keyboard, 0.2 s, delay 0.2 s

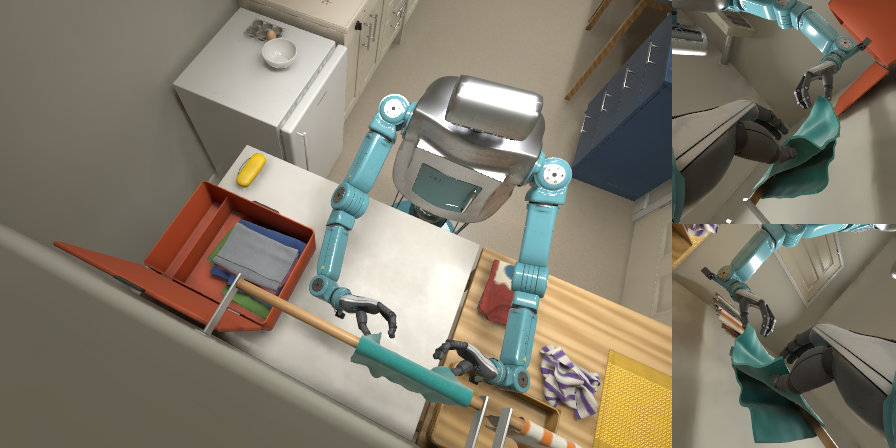R 119 972 125, 20 -33 -92, 87 -37 32, 32, tips 15 37 124, 21 82 125, 4 85 125. L 275 965 49, -84 -33 -42, 29 37 -88, 28, tips 15 -42 125, 21 -84 125, 4 -85 125. Base. Camera 1278, 1 91 41, 100 -2 0

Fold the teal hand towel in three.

R> x10 thumb 0 1 0 index 0 -3 0 middle 0 -3 0 L> x12 index 0 3 0 middle 0 3 0
